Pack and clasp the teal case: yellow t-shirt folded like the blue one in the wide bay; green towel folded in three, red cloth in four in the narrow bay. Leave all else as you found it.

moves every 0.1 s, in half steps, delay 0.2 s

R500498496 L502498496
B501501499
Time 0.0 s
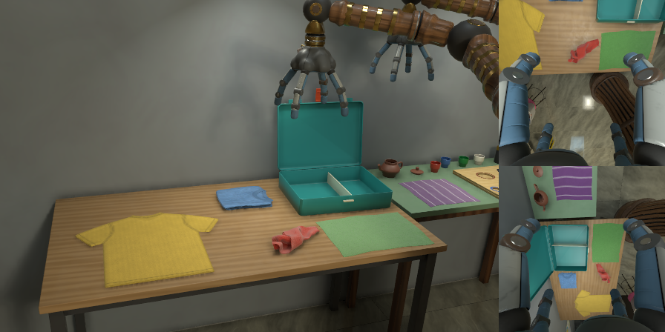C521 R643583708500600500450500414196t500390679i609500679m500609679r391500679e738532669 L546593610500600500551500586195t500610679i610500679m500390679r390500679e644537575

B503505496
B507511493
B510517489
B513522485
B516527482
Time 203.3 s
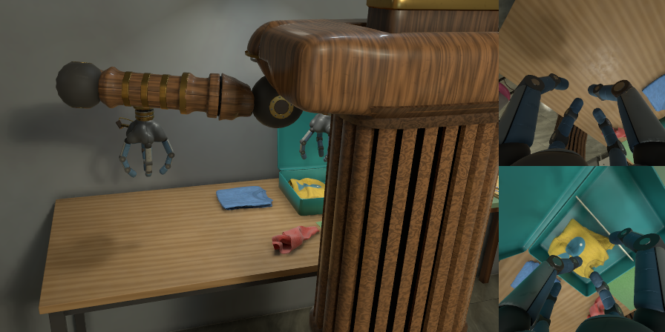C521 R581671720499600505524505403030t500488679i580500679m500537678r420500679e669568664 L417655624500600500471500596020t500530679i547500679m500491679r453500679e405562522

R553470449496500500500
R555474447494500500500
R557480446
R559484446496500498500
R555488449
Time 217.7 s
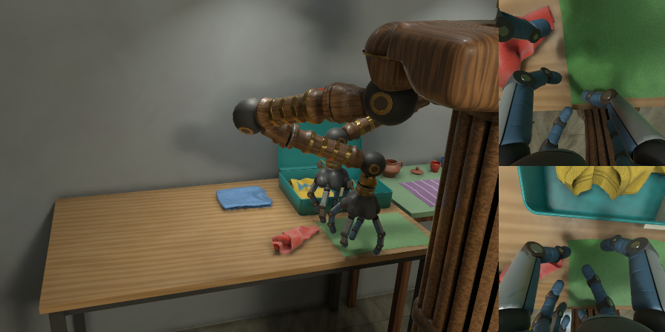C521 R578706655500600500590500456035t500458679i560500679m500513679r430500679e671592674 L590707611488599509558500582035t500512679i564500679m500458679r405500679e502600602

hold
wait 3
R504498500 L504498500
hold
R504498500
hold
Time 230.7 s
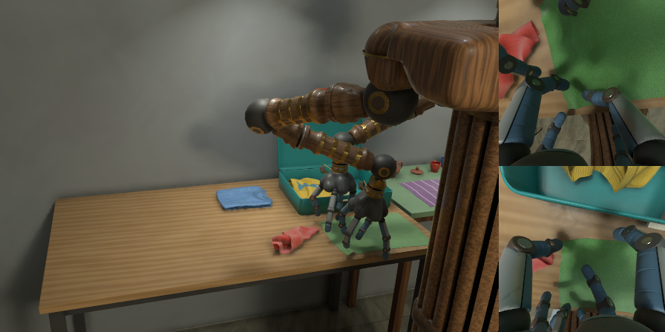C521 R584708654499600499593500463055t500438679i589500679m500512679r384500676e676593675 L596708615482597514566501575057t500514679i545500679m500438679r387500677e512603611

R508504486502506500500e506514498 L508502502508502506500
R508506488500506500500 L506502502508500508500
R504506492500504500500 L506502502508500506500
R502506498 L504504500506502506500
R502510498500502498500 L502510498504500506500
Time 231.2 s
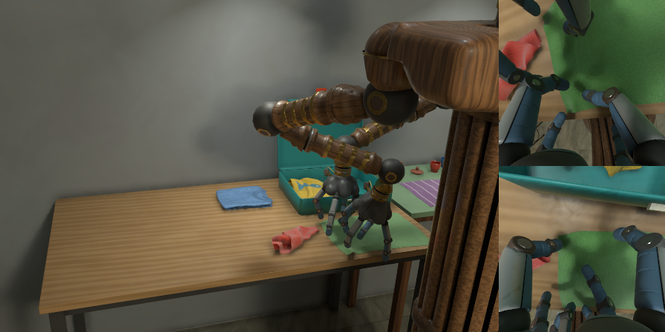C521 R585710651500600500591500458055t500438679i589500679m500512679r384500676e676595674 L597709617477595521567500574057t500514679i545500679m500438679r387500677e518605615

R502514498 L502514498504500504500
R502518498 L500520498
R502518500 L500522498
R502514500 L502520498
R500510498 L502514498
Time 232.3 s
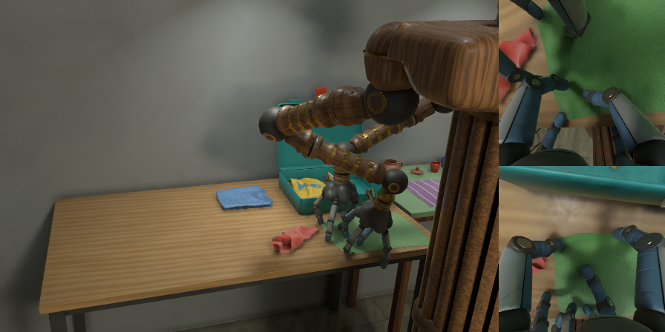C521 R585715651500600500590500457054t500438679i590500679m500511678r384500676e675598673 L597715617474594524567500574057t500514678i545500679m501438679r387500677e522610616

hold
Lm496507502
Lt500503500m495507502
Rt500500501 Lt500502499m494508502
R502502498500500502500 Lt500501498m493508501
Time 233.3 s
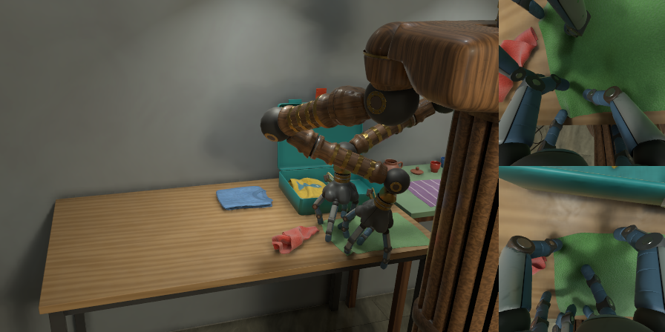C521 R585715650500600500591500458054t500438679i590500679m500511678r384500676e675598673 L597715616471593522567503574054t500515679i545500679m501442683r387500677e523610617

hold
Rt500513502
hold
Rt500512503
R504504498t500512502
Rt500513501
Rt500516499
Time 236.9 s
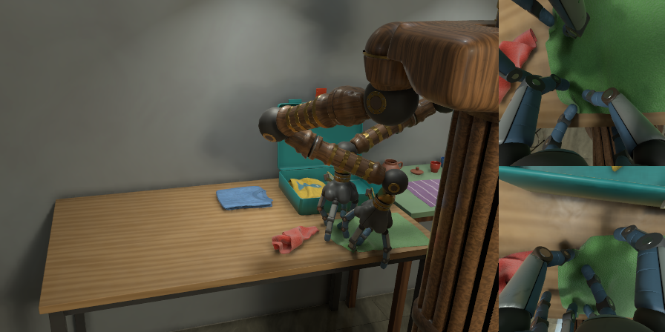C521 R584715651498600501590502457022t500471682i590500679m500512679r384500676e676598674 L597715617474593525567499574022t500514679i545500679m499472676r387500677e522610616

Lt500503500
hold
Lt500501501
Lt500500501
Lt500498502
Lt500498501
Lt500498501
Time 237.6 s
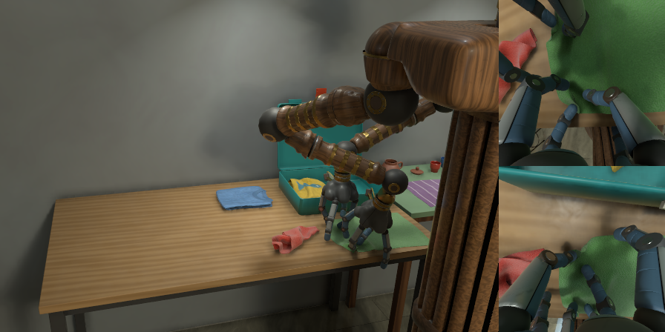C521 R584714651498600501590502457020t500473683i590500679m500512679r384500676e676598674 L597715617474593525567499574023t500515679i545500679m499472676r387500677e522610616

Lt500498499
Lt500497498m500506500
Lt500492497m501507501
Lt500488495m501507500
Lt500490497m501507500
Lt500499500m500507500
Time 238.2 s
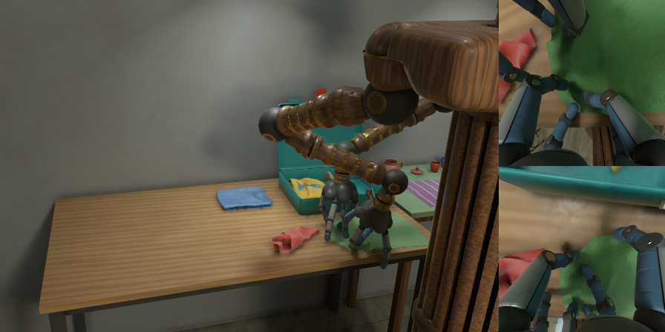C521 R584714651498600501590502457020t500473683i590500679m500512679r384500676e676598674 L597715617474593525567499574008t500506677i545500679m499478677r387500677e522610616

Lt500505502m500507500
Lm500507500
Lt500503501m500507499
Lt500499498m500508498
Lt500497497m500510496
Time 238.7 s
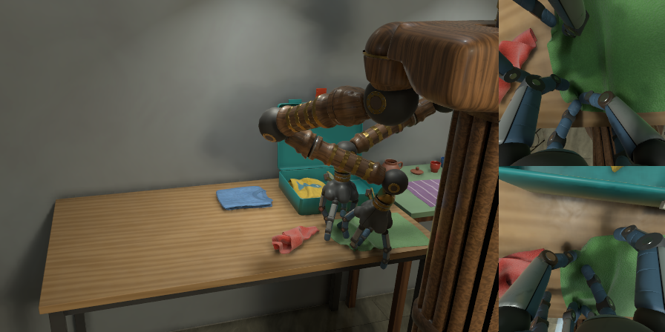C521 R584714651498600501590502457020t500473683i590500679m500512679r384500676e676598674 L597715617474593524567499574000t500507678i545500679m500487678r387500677e522610616

Lt500496497
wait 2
Lt500496498
Rt500515497m500496499 Lt500498499
Rt500518495 Lt500499500
Rt500515495m500496499
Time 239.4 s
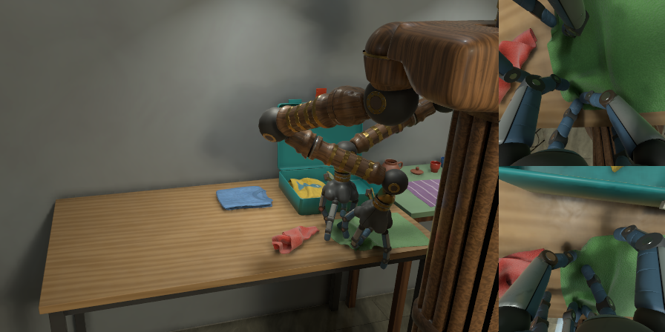C521 R584714651498600501590502457019t500473683i590500679m500512679r384500676e676598674 L597715617474593524567499574000t500508677i545500679m500490678r387500677e522610616

R504504498t500508496 Lt500497498
Rt500507497 Lt500493495
Rt500507497i501500500
Ri501500499 Lt500498499
hold
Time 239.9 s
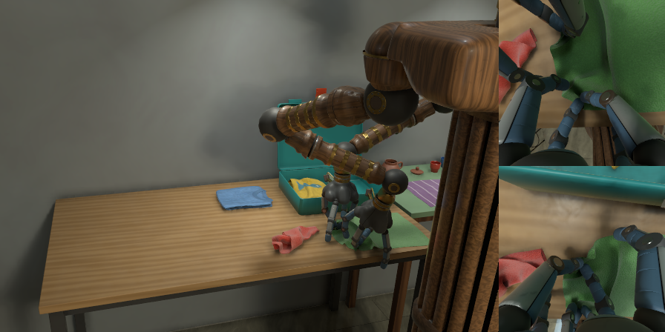C521 R585715651500600500591500457000t500492678i590500679m500508678r384500676e675598673 L597715617474593524567499574000t500508677i545500679m500491677r387500677e522610616

Lt500501501
hold
Ri500500501 Lt500498499
Lt500496497
hold
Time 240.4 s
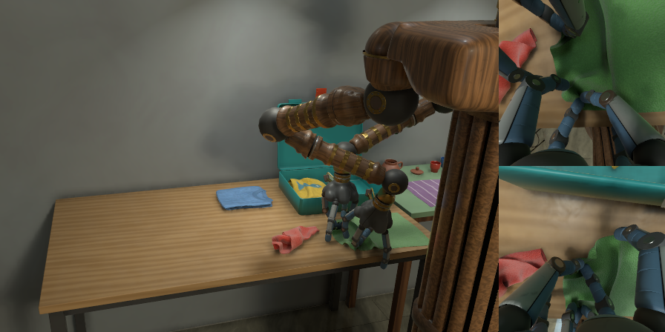C521 R585715651500600500590500457000t500493678i590500678m500509678r384500676e675598673 L597715617474593524567499574000t500509678i545500679m500493676r387500677e522610616

Ri499500500 Lt500499500
hold
Lt500499500
hold
R502496498 L502496498
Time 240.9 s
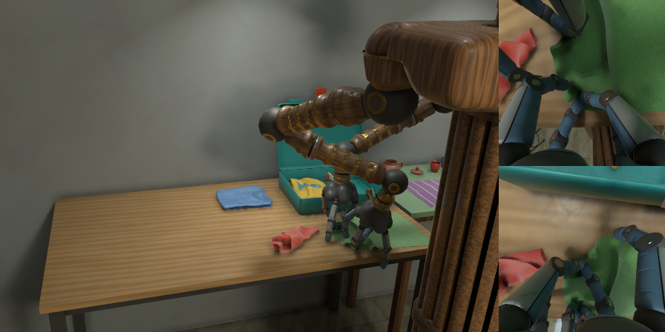C521 R585715651500600500590500457000t500493678i590500679m500509678r384500676e675598673 L597715617474593524567499574000t500509678i545500679m500493676r387500677e522610616

R502492500 L502490498
R504486500 L504486498
R504482500 L504484498
R504480500 L504482498
R502480500 L504482498
R502482500 L504484498
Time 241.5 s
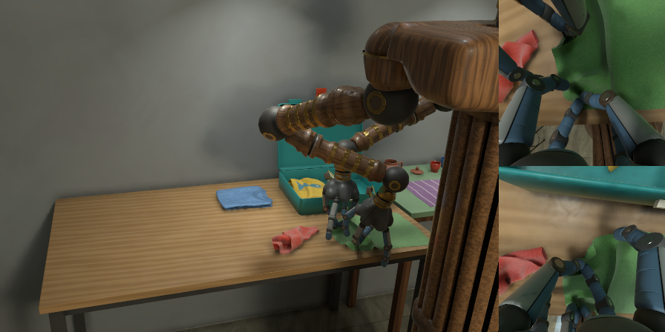C521 R586712651500600500590500457000t500494677i590500679m500510679r384500676e677596674 L598712616474593524567499574000t500509678i545500679m500493676r387500677e522608616

R502486502 L504486498
R502490500
hold
hold
R502500500
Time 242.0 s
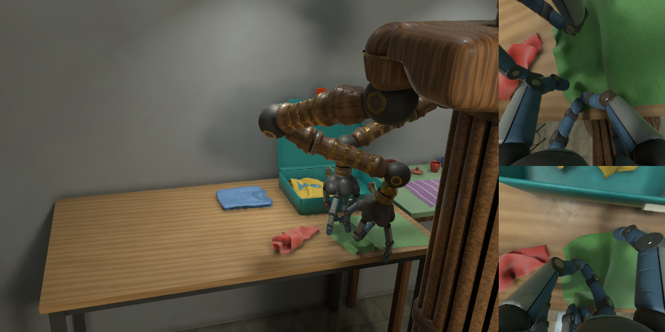C521 R586709651500600500591500458000t500494677i590500679m500510679r384500676e677594675 L598709616474593524567499574000t500509678i545500679m500493676r387500677e522607617

hold
hold
R502500498
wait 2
Lt500506501m500493503
Lt500510500m500493501
Lt500510500m500493501
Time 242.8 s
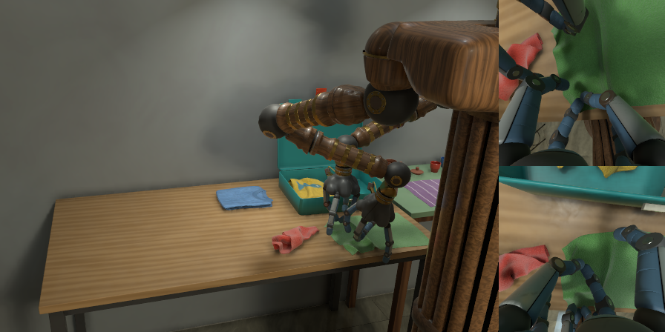C521 R586709651500600500590500457000t500494677i590500679m500510679r384500676e677594675 L598709616474593524567499574000t500509678i545500679m500493676r387500677e522607617

Lt500510500m500493501
Lt500510501m500493501
Lm500493500
Lm500493500
Lt500501500m500493500
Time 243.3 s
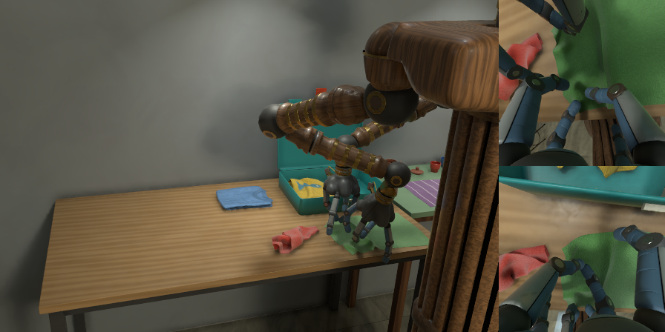C521 R586709651500600500590500457000t500494677i590500679m500510679r384500676e677594675 L598709616474593524567499574024t500525679i545500679m500482678r387500677e522607617

Lm500493500
Lm500493500
Lm500493499
Lm500492500
Rt500496499m500507501 Lm500491501
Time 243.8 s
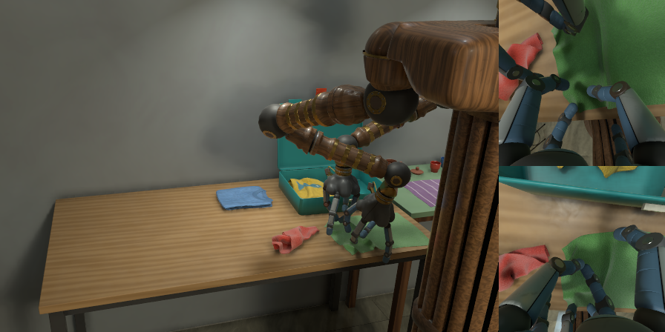C521 R586709651500600500590500457000t500494677i590500679m500510679r384500676e677594675 L598709616474593524567499574036t500527679i545500679m500472677r387500677e522607617

Rt500490500 Lm500489501
Rt500490500m500507501 Lm500489501
Rt500489500m500507500 Lm500490501
Rt500489500m500507501
Rt500489499m500507500
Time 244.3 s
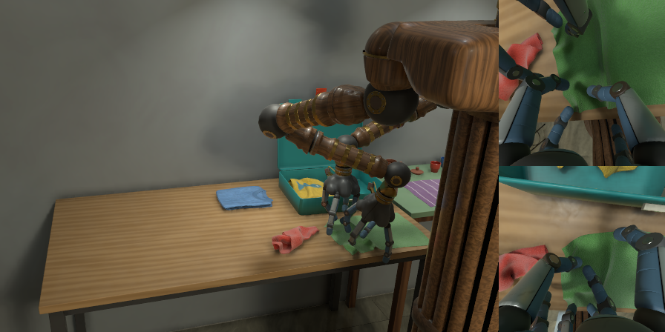C521 R586709651500600500590500457013t500484677i590500679m500516679r384500676e677594675 L598709616474593524567499574050t500527679i545500679m500458678r387500677e522607617

Rt500487500m500507500
Rt500485501m500506499
Rt500482503
Rt500486502m500502500
hold
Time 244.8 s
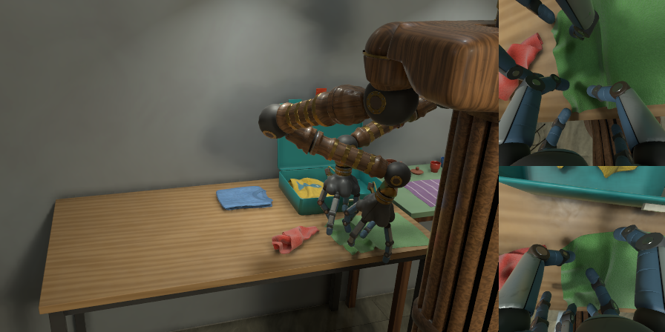C521 R586709651500600500590500457046t500461678i590500679m500527679r384500676e677594675 L598709616474593524567499574054t500527679i545500679m500453679r387500677e522607617

hold
hold
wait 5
R504498496500498500500 L504500498
R504498494500496500500 L504502498
R506500494500494500500 L506506498
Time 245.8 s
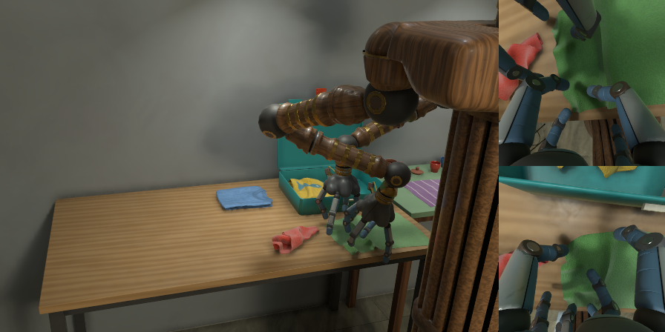C521 R586709651500600500591500458055t500453679i590500679m500527679r384500676e677594675 L599709616474593524567499574054t500527679i545500679m500453679r387500677e522608617

R508504492500492500500 L506508496
R508506492500492500500 L506510496
R506506494500492500500 L504510496
R504506496500492500500 L502510498
R504508496500492500500 L502510498
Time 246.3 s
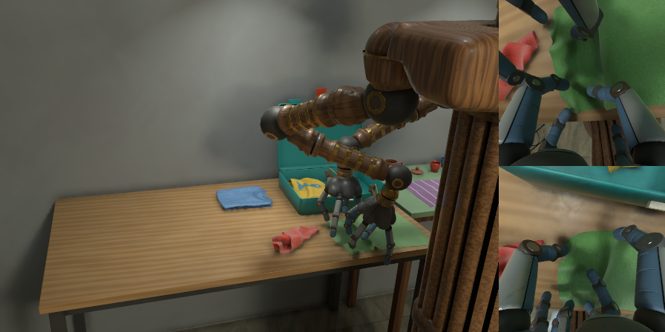C521 R588710650500600500593500464055t500453679i590500679m500527679r384500676e678594675 L600712616474593524567500574054t500527679i545500679m500453679r387500677e523609617

R502512496500494500500 L502510498
R502514498 L502508498
R502514498 L500506500
R502512498 L500506500
hold
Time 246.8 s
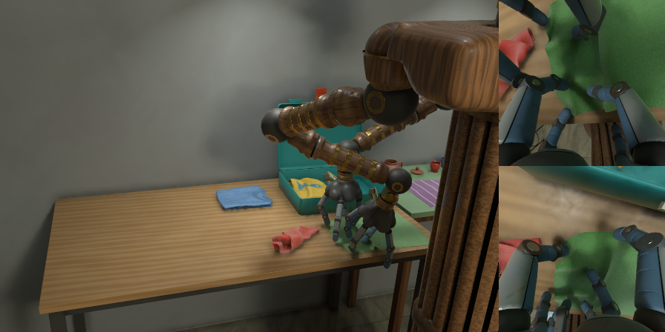C521 R588714649500600500595500469055t500453679i590500679m500527679r384500676e677596674 L600715616474593524567499574054t500527679i545500679m500453679r387500677e524611617

R500500500
hold
hold
Lt500493500m500508501
hold
Lt500494500m500508501
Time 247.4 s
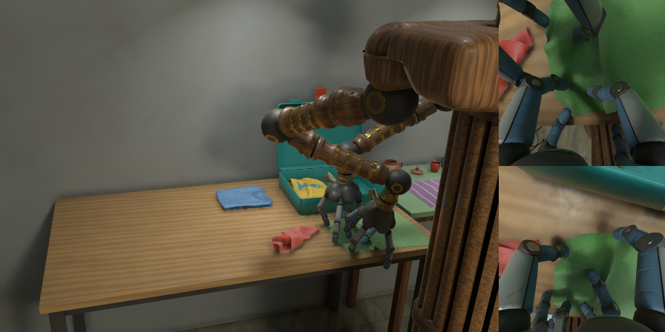C521 R588715650500600500595500468055t500453679i590500679m500527679r384500676e677597674 L600715616474593524567499574054t500527679i545500679m500453679r387500677e524611617

Lm499509500
Lm499509500
Lm499511499
Lm498510497
Lm498506497
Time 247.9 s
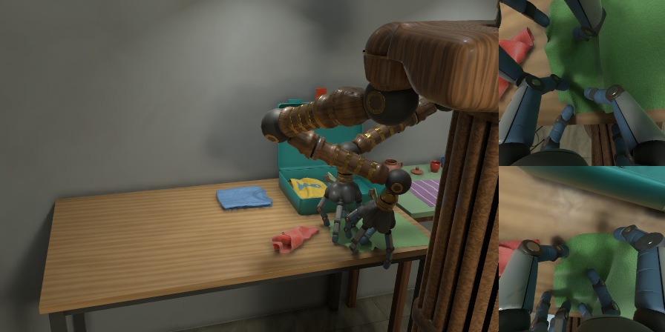C521 R588715650500600500595500468055t500453679i590500679m500527679r384500676e677597674 L600715616474593524567500574034t500520679i545500679m500466680r387500677e524611617

Lm500498499
Lm501493501
hold
Lm501495501
hold
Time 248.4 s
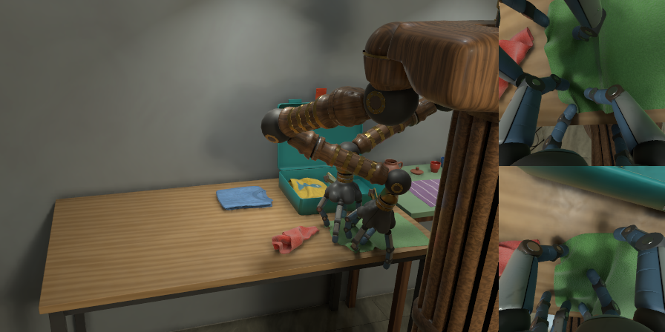C521 R588715650500600500595500468055t500453679i590500679m500527679r384500676e677597674 L600715616474593524567499574031t500520679i545500679m499469678r387500677e524611617

Rt500507500m500493500
Rt500512500
Rt500511500m500493500
hold
hold
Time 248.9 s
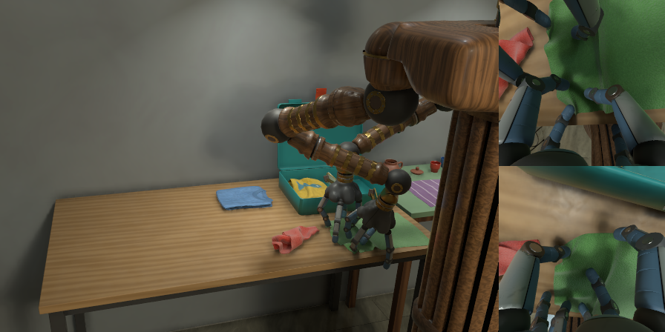C521 R588715650500600500595500468041t500462679i590500679m500522679r384500676e677597674 L600715616474593524567499574035t500520679i545500679m500465679r387500677e524611617

hold
hold
hold
hold
hold
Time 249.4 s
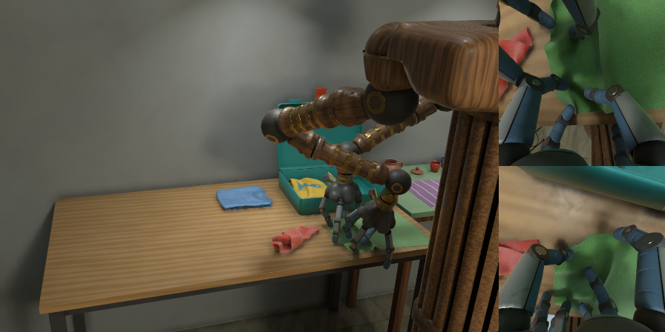C521 R588715650500600500595500468035t500465679i590500679m500519679r384500676e677597674 L600715616474593524567499574035t500520679i545500679m500465679r387500677e524611617

Lt500492500
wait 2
Lt500496499
Lt500499500
hold
Lt500501500
hold
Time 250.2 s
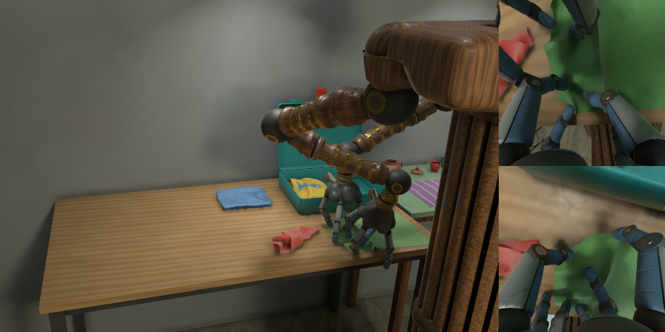C521 R588715650500600500595500468035t500465679i590500679m500519679r384500676e677597674 L600715616474593524567499574027t500512679i545500679m500465679r387500677e524611617

hold
Rm500493499
hold
Rm500493499
Rm500497500
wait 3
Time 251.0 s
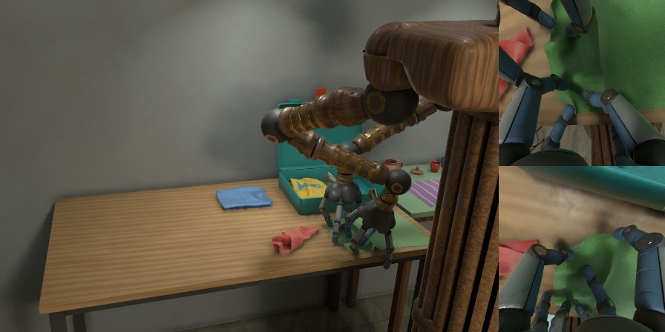C521 R588715650500600500595500468028t500465679i590500679m500512679r384500676e677597674 L600715616474593524567499574027t500512679i545500679m500465679r387500677e524611617

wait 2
R506498496502498502500 L506498502498500502500
R512498494502498504500 L510498506496500504500
R514498494502500506500 L510498506
R512500496 L510500506498498502500
R508502496 L506502504498498502500
R504502498500500502500 L502502500
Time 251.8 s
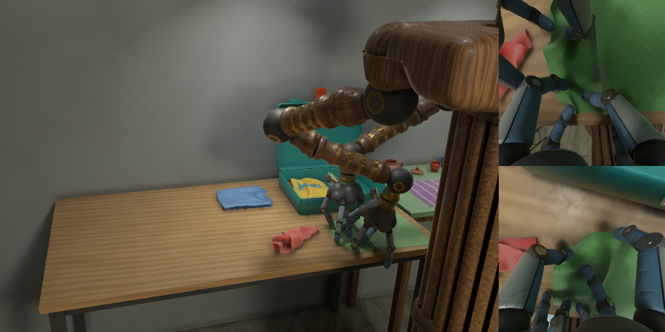C521 R590715649497600501595503469028t500465679i590500679m500512679r384500676e680596675 L601715617472593522567502574027t500512679i545500679m500465679r387500677e526611618

Lt500501501
Lt500502501
hold
Lt500503501
Lt500504502m500507501
hold
Lm500507501
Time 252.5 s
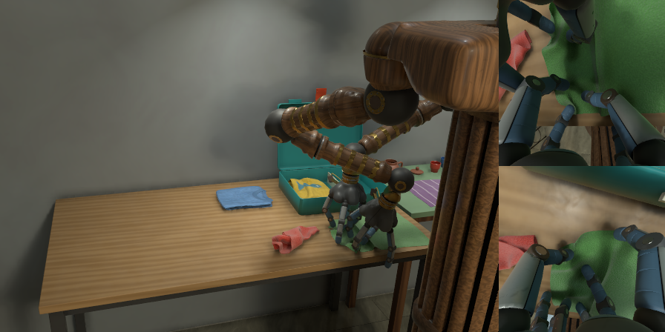C521 R590715649496600501595504469027t500465679i590500679m500512679r384500676e681597675 L601715618471593522566503575027t500512679i545500679m500465679r387500677e527612618

Lt500504503m500508499
hold
Lm500505499
hold
Lt500505501
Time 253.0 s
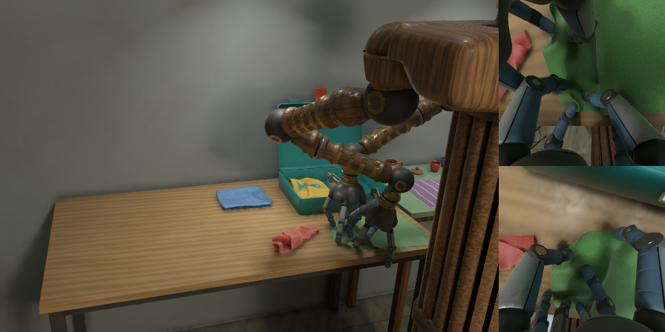C521 R590715649496600501595504469027t500465679i590500679m500512679r384500676e681597675 L601715618471593522566503575016t500512680i545500679m500476679r387500677e527611618

hold
Lt500505500
hold
hold
Lt500501502
Rt500512500 Lt500498502
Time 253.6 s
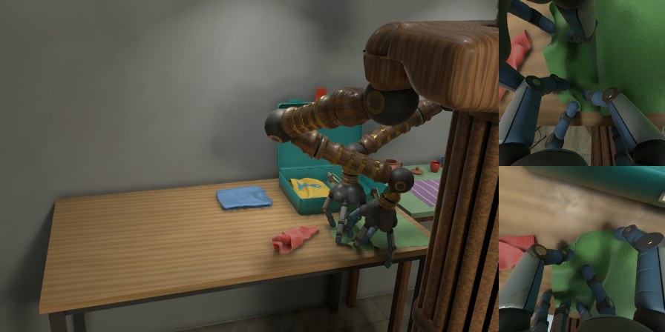C521 R590715649496600501595504469027t500465679i590500679m500512679r384500676e681597675 L601715618471593521566503575017t500514678i545500679m500478679r387500677e527612618

Lt500493500
Rt500510500
hold
L500502498t500501500
Lt500506501
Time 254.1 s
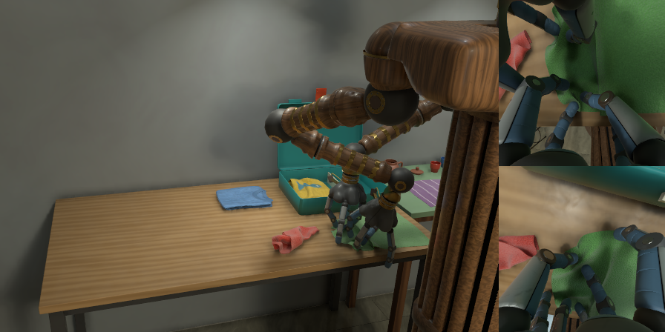C521 R590715649496600501595504469015t500477679i589500679m500512679r384500676e681597675 L601715618471593522566503575010t500507678i545500679m500478679r387500677e527612618

Lt500511502
Lt500511501
Lt500513502
Lt500507501
Lt500500501
Lt500491501
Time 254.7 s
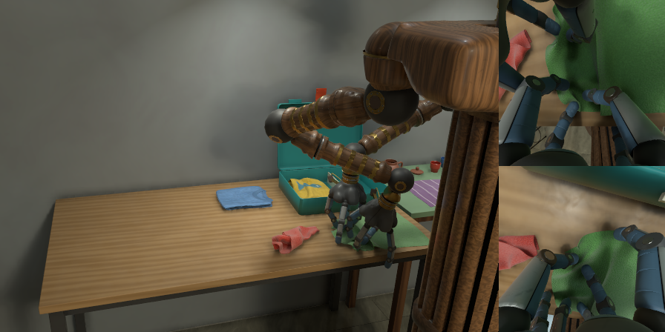C521 R590715649496600501595504469015t500478679i590500679m500512679r384500676e681597675 L601715618471593521566503575019t500517678i545500679m500478679r387500677e527612618

Lt500491500
Lt500490499
Lt500493500m500507500
Lt500499502
Lt500507503m499507499
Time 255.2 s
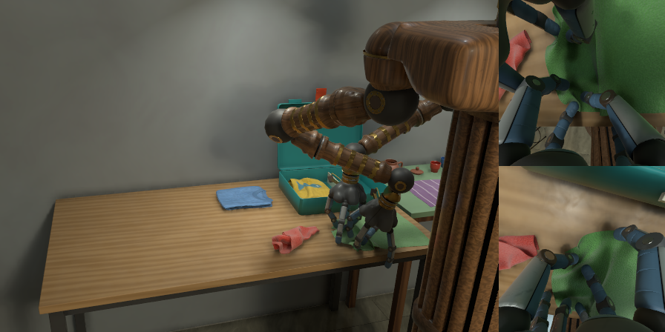C521 R590715649496600501595504469015t500478679i589500679m500512679r384500676e681597675 L601715618471593522566503575009t500507678i545500679m500478679r387500677e527612618

Lt500510501m498507499
Lt500511502m499507499
Lt500513503m500504500
Lt500513503
Lt500511502m501500500
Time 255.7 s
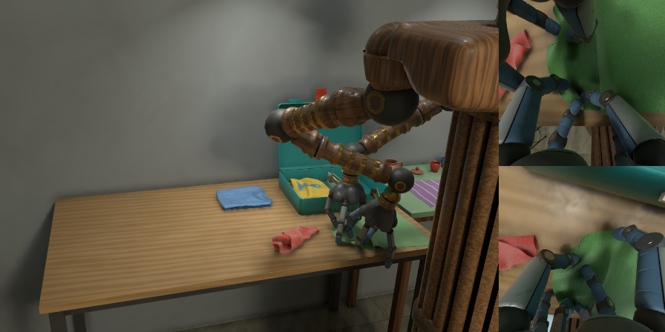C521 R590715649496600501595504469015t500478679i590500679m500512679r384500676e681597675 L601715618471593521566503575003t500512678i545500679m500488679r387500677e527612618

Lt500503499
Lt500493496m500499500
Lt500486496
Lt500491500m499498501
Lt500499503m498497501
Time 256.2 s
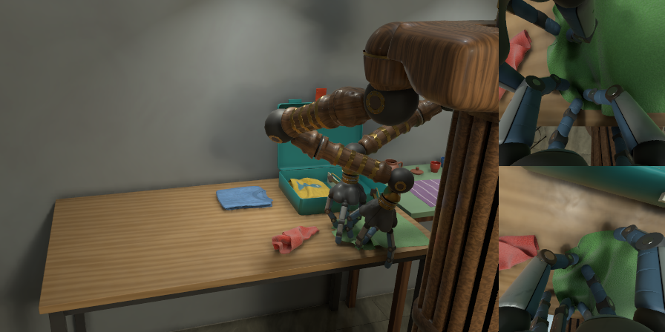C521 R590715649496600501595504469015t500478679i590500679m500512679r384500676e681597675 L601715618471593521566503575005t500514676i545500679m501489678r387500677e527612618

Lt500504503m498496501
Rt500505500
Rt500510500 Lt500505502m497496502
Lt500504501
Lt500501498m498498502
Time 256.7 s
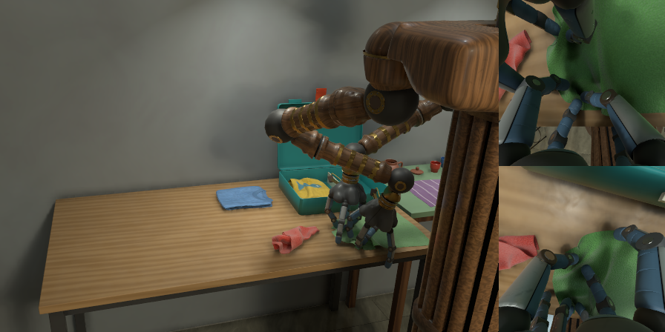C521 R590715649496600501595504469012t500480679i590500679m500512679r384500676e681597675 L601715618471593522566503575004t500510678i545500679m500487679r387500677e527612618

Lm499500502
Lt500499499m499501501
Lt500501502m500501501
R500502498
Lt500501502m500499500
